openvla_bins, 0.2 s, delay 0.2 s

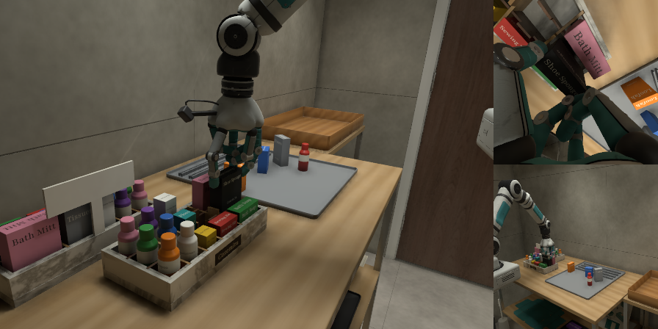R -26 11 691, -5 94 34, 49 -27 83, 54, tips 0 -68 147, -21 7 91, 10 15 148, -10 15 148, 14 4 118. Base. Camera 354, 5 -95 -32

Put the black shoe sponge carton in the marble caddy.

128 136 131 128 128 128 62 128 128 128 128 128 128 128 128 128 128 128 128 128 128 128 128 128 128
